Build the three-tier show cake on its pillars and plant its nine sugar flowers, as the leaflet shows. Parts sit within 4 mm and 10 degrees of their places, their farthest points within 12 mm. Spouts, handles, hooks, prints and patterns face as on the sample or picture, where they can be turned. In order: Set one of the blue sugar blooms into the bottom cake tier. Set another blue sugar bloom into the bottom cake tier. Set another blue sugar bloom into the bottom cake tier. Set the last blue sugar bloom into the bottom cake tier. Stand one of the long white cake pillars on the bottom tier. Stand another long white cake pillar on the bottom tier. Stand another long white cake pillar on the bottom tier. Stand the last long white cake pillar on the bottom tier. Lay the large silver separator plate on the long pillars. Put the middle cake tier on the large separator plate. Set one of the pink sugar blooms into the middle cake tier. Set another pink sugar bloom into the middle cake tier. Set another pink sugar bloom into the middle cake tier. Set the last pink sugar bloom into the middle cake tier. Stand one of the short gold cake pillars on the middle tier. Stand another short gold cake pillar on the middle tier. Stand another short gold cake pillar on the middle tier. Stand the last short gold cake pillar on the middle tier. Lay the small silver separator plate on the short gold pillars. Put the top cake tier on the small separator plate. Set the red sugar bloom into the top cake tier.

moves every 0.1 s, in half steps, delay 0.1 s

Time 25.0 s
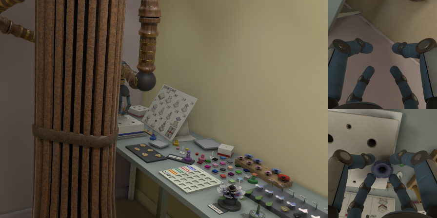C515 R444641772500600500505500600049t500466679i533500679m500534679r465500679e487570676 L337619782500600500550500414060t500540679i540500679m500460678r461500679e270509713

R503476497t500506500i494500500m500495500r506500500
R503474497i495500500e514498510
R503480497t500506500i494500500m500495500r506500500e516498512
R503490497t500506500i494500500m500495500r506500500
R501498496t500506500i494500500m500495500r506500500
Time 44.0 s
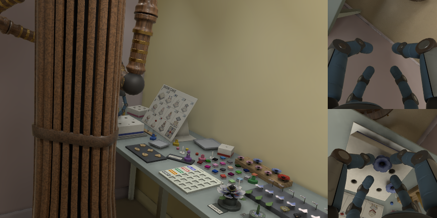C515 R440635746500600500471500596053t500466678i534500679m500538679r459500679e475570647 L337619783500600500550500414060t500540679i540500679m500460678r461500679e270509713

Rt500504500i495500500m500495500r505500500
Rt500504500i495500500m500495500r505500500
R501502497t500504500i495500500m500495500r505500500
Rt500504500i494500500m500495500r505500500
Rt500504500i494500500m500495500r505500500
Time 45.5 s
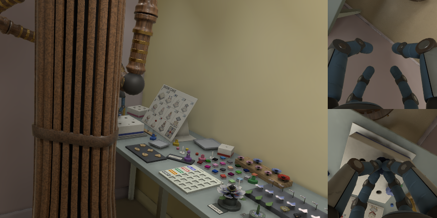C515 R440638746500600500471500596010t500486679i510500680m500516679r480500679e475570647 L337619782500600500550500414060t500540679i540500679m500460678r461500679e270509713

R503522497t500506499m500494499r506500499
R503522497t500506499m501494499r505500500
R502520499t500506499m501493499r504500500
R501524497m501493499r505500500
R503526497r506500500
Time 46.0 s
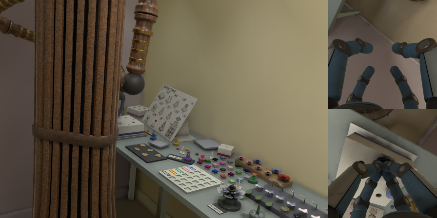C515 R440641746499600500471499596002t500490680i509501680m499512680r486500679e475570647 L337619782500600500550500414060t500540679i540500679m500460678r461500679e270509713

Rr507500499
hold
Rt500512493i484499491m501484491r514500491
R503526495t500520488i473499482m501473482r525500483
R503504495t500529480i461499470m501461470r537500471
R506476494t500530479i460499468m501460468r538501470
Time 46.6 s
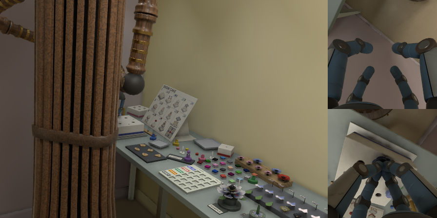C515 R440641746499600501471499596000t500491680i509501680m499510680r488499680e475570648 L337619782500600500550500414060t500540679i540500679m500460678r461500679e270509714

R525460488t500518487i471499478m502472478r527500479
R549462476500502500500t500495496i501499493m502500493r497500496
R575478465500504500500t500474499i526499499m502519497r475500499
R594490459499506498500t500470500i532499500m502528501r475501501
R602498459499506498500t500476501m501529503r474501502
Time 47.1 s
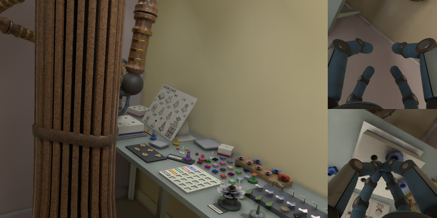C515 R450634742499600500472500596008t500485677i513500676m499512676r485499676e474569640 L337619783500600500550500414060t500540679i540500679m500460678r461500679e270509713

R603502461499506498500t500487500
R603506461499506498500t500495500
R603506461499506498500e485488467
R602506459499506498500
R600508459499508498500
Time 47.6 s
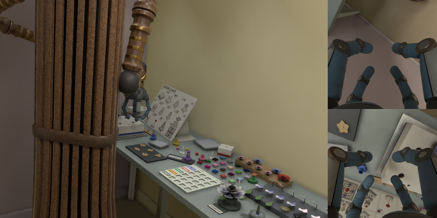C515 R478634731499600500478500597062t500459679i541500679m500541679r459500678e470565627 L337619783500600500550500414060t500540679i540500679m500460679r461500679e270509713

R600508459499508498500
R602508459499508498500
R602508459499508498500e515498489
R600508459500508500500e522500491
R601508461500506500500
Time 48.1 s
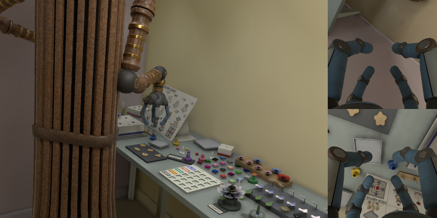C515 R506637720500600500485500599063t500458679i541500679m500541679r459500678e470563622 L337619782500600500550500414060t500540679i540500679m500460678r461500679e270509713

R603508461499508498500
R600508459501508497500
R600508459501508497500
R600508459499508498500
R602508459499508498500
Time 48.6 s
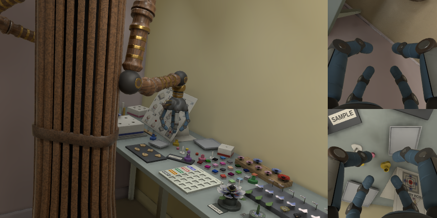C515 R534639709499600501492499600063t500458679i541500679m500541679r459500678e473564625 L337619782500600500550500414060t500540679i540500679m500460678r461500679e270509713

R602508459499508498500
R600508459499508498500
R599508462499508498500e519516559
R599506462499508498500
R598506460499508498500
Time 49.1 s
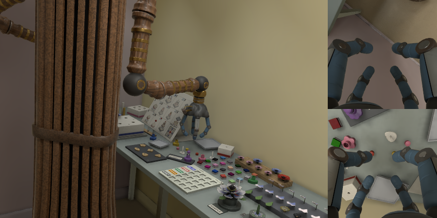C515 R562641699499600501499499600063t500458679i541500679m500541679r459500678e478568637 L337619782500600500550500414060t500540679i540500679m500460678r461500679e270509713

R598508460499508498500
R600508459497508499500
R602508459497508499500
R603508461499506498500
R603508461499506496500
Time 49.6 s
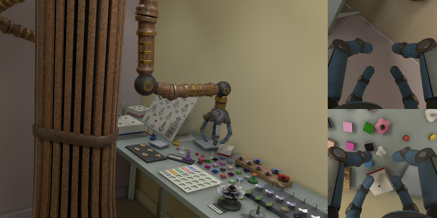C515 R589643688499600501507499600063t500458679i541500679m500541679r459500678e490571658 L337619782500600500550500414060t500540679i540500679m500460678r461500679e270509713

R603506461497508497500
R603506461497508497500
R603506461497506497500
R602506459497506497500
R600504459497506497500
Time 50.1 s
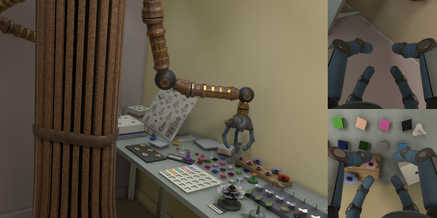C515 R617646677499600501513499599063t500458679i541500679m500541679r459500678e515565681 L337619783500600500550500414060t500540679i540500679m500460678r461500679e270509713

R598504460497506497500
R580502468
R554500478
R527498487
hold
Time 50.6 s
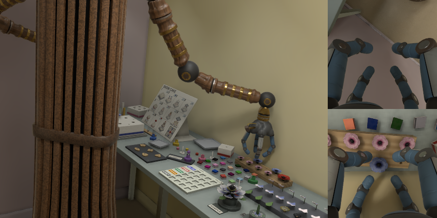C515 R640648668499600501517499599063t500458679i541500679m500541679r459500678e540553684 L337619782500600500550500414060t500540679i540500679m500460678r461500679e270509713

hold
R499498498
R499498498500502500500
hold
hold
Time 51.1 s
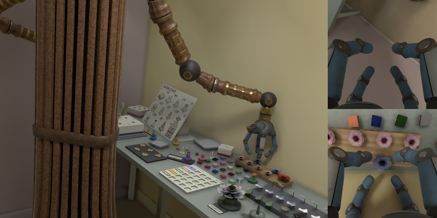C515 R641647668500600500517500598063t500458679i541500679m500541679r459500678e541553684 L337619782500600500550500414060t500540679i540500679m500460678r461500679e270509713

R499500498
hold
R500510500
R500526500
R501536497
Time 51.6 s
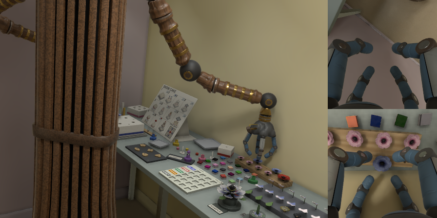C515 R641649668500600500517500598063t500458679i541500679m500541679r459500678e542553684 L337619782500600500550500414060t500540679i540500679m500460678r461500679e270509713

R499538498t500501500i499500500m500499500
R500526500t500505500i495500500m500495500r504500500
R499512498
Rt500505500i495500500m500495500
Rt500505500i495500500m500495500r504500500
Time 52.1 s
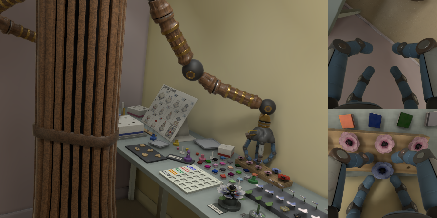C515 R641657668500600500518500598055t500463679i537500679m500537679r462500678e545551682 L337619782500600500550500414060t500540679i540500679m500460678r461500679e270509713

Rt500505500i495500500m500495500r504500500
Rt500505500i495500500m500495500r504500500
Rt500505500i495500500m500495500r504500500
Rt500505500i495500500m500501500r504500500
Rt500505500i495500500m500501500r499500500
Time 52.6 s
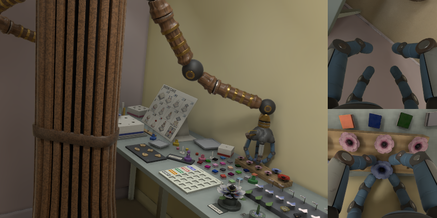C515 R641656668500600500518500598042t500470679i530500679m500532679r466500679e545551682 L337619782500600500550500414060t500540679i540500679m500460678r461500679e270509713

R495498497t500499500i495500500
Rt500502499i498500499m500496499r503500499
Rt500504498i495500497m500492497r507500498
Rm500493497r507500498
Rm500495498
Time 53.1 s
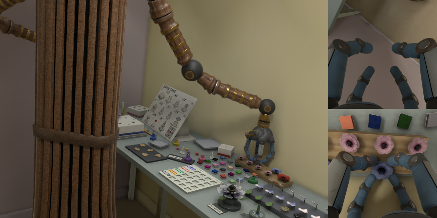C515 R641656668500600500518500598041t500472679i527500679m500532679r466500679e544552682 L337619782500600500550500414060t500540679i540500679m500460678r461500679e270509713

R499494498m500495498
R497478499
R497460499
R499450498
R494446502m500494498
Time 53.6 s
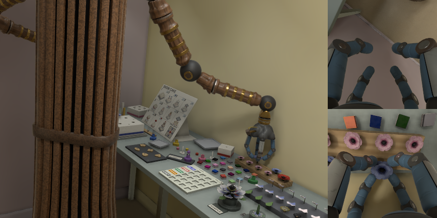C515 R641651668500600500518500598041t500472679i527500678m500532679r467500679e542553683 L337619782500600500550500414060t500540679i540500679m500460678r461500679e270509713

R482440508r507500498
R466440517500498500500t500504498i495500498
R441448534e433530515
R417460543501498502500m500493497
R409474550
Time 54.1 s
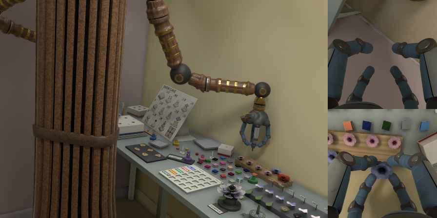C515 R631635674501600500517500599040t500472679i527500678m501532679r467500679e530558686 L337619782500600500550500414060t500540679i540500679m500460678r461500679e270509713

R405484551501498502500
R405490551
R407496551501498504500
R407500551
R405502551503498503500
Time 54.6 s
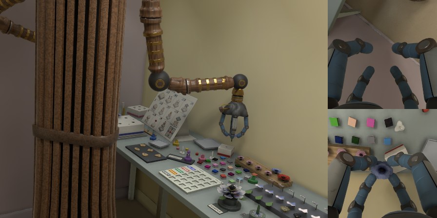C515 R605631689501600499515501599040t500472679i527500678m501532679r467500679e504568676 L337619782500600500550500414060t500540679i540500679m500460678r461500679e270508713

R405502551503496503500
R405502551
R408502553503498501500i496501498m499494498r507499497
R408502553503498501500
R407502551501496504500
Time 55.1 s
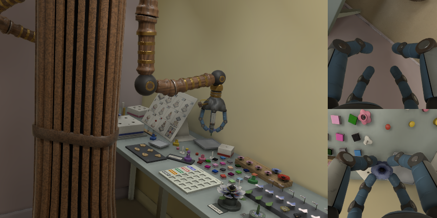C515 R580631704502600499512500599040t500472679i527500678m501532679r467500679e489571655 L337619782500600500550500414060t500540679i540500679m500460678r461500679e270509713

R405502551
R406502553501498504500
R408502553503498503500
R408502553503498501500
R407502551501496502500
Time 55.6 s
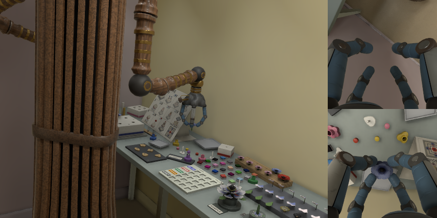C515 R553631719501600500510500600040t500472679i527500678m500532679r467500679e483570643 L337619783500600500550500414060t500540679i540500679m500460678r461500679e270509713

R407502551
R408502553
R410500552501498502500
R410500552501496502500
R408500553
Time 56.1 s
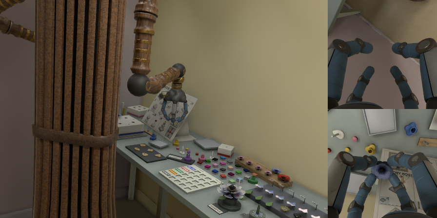C515 R527631734501600499507501600040t500472679i527500678m500532679r467500679e482569640 L337619782500600500550500414060t500540679i540500679m500460678r461500679e270509713

R409498550503498501500
R409498550
R410500552501496502500
R412500552
R410498552
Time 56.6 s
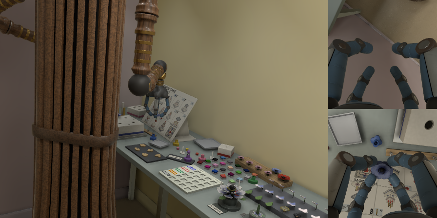C515 R501632749501600500505500600040t500472679i527500678m500532679r467500679e483570645 L337619782500600500550500414060t500540679i540500679m500460678r461500679e270509713

R409498550501498502500
R411498550
R413498549501498502500
R422498544
R443498531
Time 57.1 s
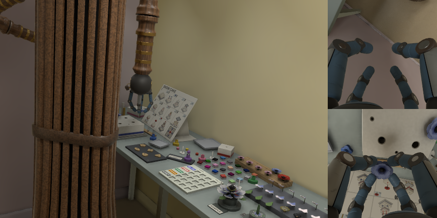C515 R476631763501600499503501600040t500472679i527500678m500532679r467500679e483571659 L337619782500600500550500414060t500540679i540500679m500460678r461500679e270509713

R466498517
R485498507503498501500
hold
hold
R503500497501500502500i495499498m500494498r507500497
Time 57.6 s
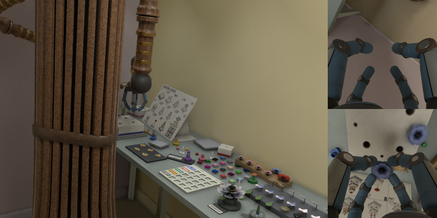C515 R469631767501600500503500600040t500472679i527500678m500532679r467500679e483571664 L337619782500600500550500414060t500540679i540500679m500460678r461500679e270509713

hold
R501510497
R501524496
R501530496
R501530496
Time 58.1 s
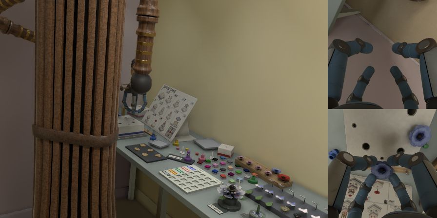C515 R469635767500600500503500600040t500472679i527499678m501532679r467500679e483571664 L337619783500600500550500414060t500540679i540500679m500460678r461500679e270509713

R501526497
R501520497
R501512497
Ri495501498
hold
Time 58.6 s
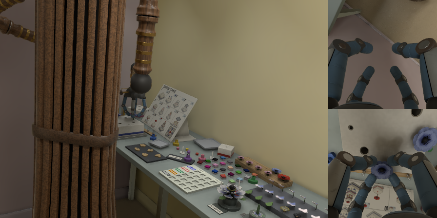C515 R469640766500600500503500600040t500472679i527499678m501532679r467500679e483571663 L337619782500600500550500414060t500540679i540500679m500460678r461500679e270508713

hold
Rt500503499i497501499m499496498r504500498
Rt500501500i499500500m500499500r501500500
Rt500499500i501500500m500501500r499500500
Rt500498500i502500500m500502500r499500500
Rt500498500i502500500m500502500r498500500
Rt500497500i503500500m500503500r497500500
Rt500497500i503500500m500503500r496500500
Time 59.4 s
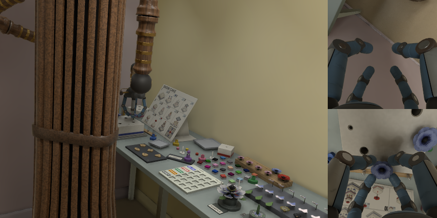C515 R469641767500600500503500600044t500470679i529500679m501534679r466500679e483571663 L337619782500600500550500414060t500540679i540500679m500460678r461500679e270509713

Rt500496500i505500500m500501500r498500500
Rm499500500r501500500
hold
R502496499
R504488499
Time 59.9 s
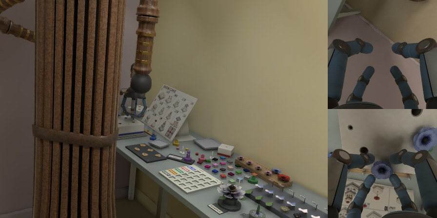C515 R469641767500600500503500600051t500465679i534500679m500536679r464500679e483571663 L337619782500600500550500414060t500540679i540500679m500460678r461500679e270509713

R504480499t500504500i496500500m500496500r504500500
R504476499t500505500i495500500m500495500r505500500
R506478500t500505500m500494500r505500500
R504488501t500506500i495500500m500494500r505500500
Rt500505500i495500500m500494500r505500500
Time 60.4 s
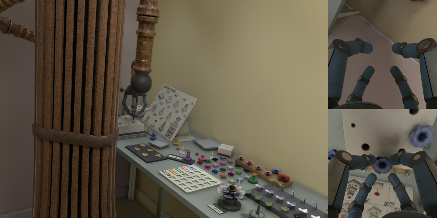C515 R470636767500600500503500600042t500469679i531500679m500531679r468500679e483571663 L337619782500600500550500414060t500540679i540500679m500460678r461500679e270509713

Rt500505500i495500500m500494500r505500500
R501500497t500505500i495500500m500494500r505500500
Rt500505500i495500500m500494500r505500500
R503502497t500505500i495500500m500494500r505500500
Rt500506500i495500500m500494500r506500500
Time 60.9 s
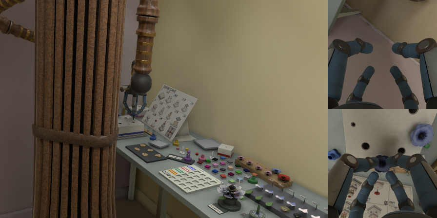C515 R470636767500600500503500600026t500477679i524500679m500523679r475500679e483571664 L337619782500600500550500414060t500540679i540500679m500460678r461500679e270509713

R501500497t500506500i494500500m500493500r506500500
Rt500506500i494500500m500493500r506500500
R501500497t500506499i494500499m500493499r506500499
R501502497t500506500i494500500m500493499r506500500
R501504497t500505500i494500500m500493499r506500500
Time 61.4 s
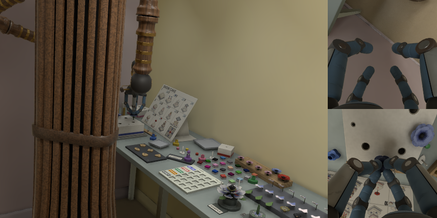C515 R470636767500600500503500600008t500486679i516500679m500514680r483500679e483571664 L337619782500600500550500414060t500540679i540500679m500460679r461500679e270509713

R501508497t500505500i495500500m500494500r505500500
R501512497t500505499i493500499m500495499r507500499
R501516497i492500499r508500499
R501522497t500506497i491500496m500492496r508500496
R503524497t500507497i491500495m500491495r509500495
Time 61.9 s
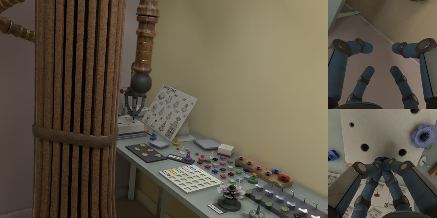C515 R470639767500600500503500600001t500490680i513500681m500510681r487500681e483571664 L337619782500600500550500414060t500540679i540500679m500460678r461500679e270508713

R503522497
R503522495
R503526495t500508496i490500495m500490495r510500495
R503528495t500517490i476500485m500476485r524500485
Rt500526482i464500473m500464473r536500473
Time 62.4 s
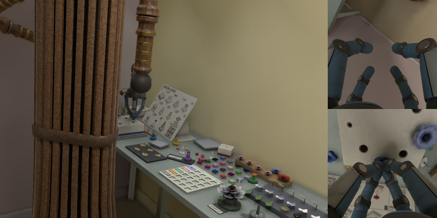C515 R470641767500600501503499600000t500491680i512500680m500509680r488500680e483571664 L336619782500600500550500414060t500540679i540500679m500460678r461500679e270509713

Rt500529479i460500469m500460468r540500469
R503526495t500528480m500461469
R502520493
R502504493
R502486493
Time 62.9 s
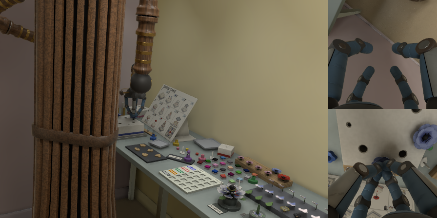C515 R470641768500600500503500600000t500492679i511500679m500508679r489500679e483571664 L337619782500600500550500414060t500540679i540500679m500460678r461500679e270509714

R503468495
R501462496
R501478496
hold
hold
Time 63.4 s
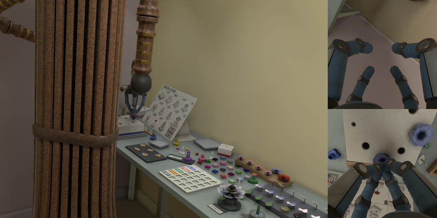C515 R470635767500600500503500600000t500493679i511500680m500508679r489500680e483571663 L337619782500600500550500414060t500540679i540500679m500460678r461500679e270508713

Rt500526481i462500471m499462470r538500471
Rt500521486i470501479m499470478r530501479
Rt500514490i478501486m498478485r521501486
R504498499t500508495i488501493m499488493r512501493
Rt500503498i495502497m499495497r505501497
